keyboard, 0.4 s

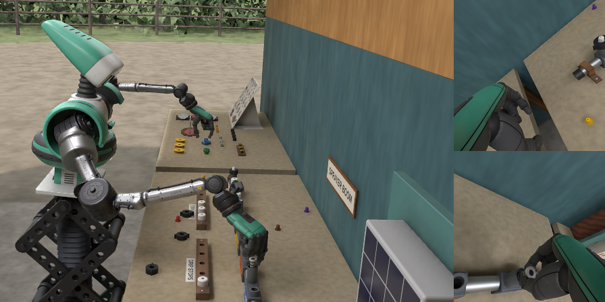R 97 670 1279, 2 99 -10, 88 -7 -46, 1, tips 15 37 125, 15 61 126, 7 45 63, -10 43 56, -22 42 51. L -76 603 2300, 1 100 0, -100 1 -5, 23, tips 15 -20 124, 15 -73 125, 7 -43 74, -10 -40 66, -21 -39 60. Base. Camera 1632, 1 28 96, 100 -4 0

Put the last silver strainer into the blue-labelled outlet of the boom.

R> f4 x1 thumb 1 -1 0
